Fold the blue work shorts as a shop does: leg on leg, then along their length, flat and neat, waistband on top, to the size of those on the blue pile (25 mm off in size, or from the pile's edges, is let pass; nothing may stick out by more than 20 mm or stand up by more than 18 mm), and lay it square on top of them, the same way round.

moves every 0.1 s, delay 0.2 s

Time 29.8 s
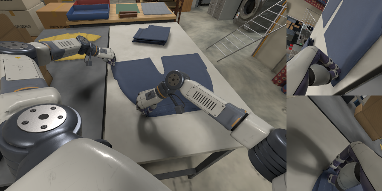C549 R501626334490599513402492481000t514531623i522546624m503546625r487547622l473549609e577578272 L449626428507593537403515480000t516451624i522446627m506454625r488453621l473451609e405558335 E541549

Rt504530487i498484492
hold
hold
hold
Rt505530487
Ri498483491
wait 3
R500501501 L500503502
R500499501 L501500502499501502500
R500497500500500499500e502493501 L502495502
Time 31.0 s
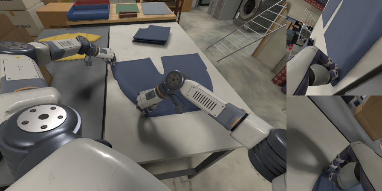C549 R501626334489599513402492481000t515534623i522547624m502546625r487546622l473549609e577578272 L449626428507593537403515480000t516451624i522446627m506454625r488453621l473451609e405558335 E541549

R500494500 L503490502499500502500
R501492500500500499500 L503486501500500502500
R501492500500500499500 L503486501500500502500
R501494500500500499500 L502489501499500502500
R500496500 L502493501
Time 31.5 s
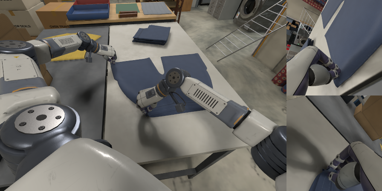C549 R501624334491599513402494481000t515535623i522547625m503546625r487546622l473549609e578575272 L450622428504593536402512481000t516451624i522446627m506454625r488453621l473451609e405557335 E541549

R500498500 L502496501
Lt499505501i499504499m498496500r500496500l500496500
hold
hold
Lt499502499i500506498m499497501
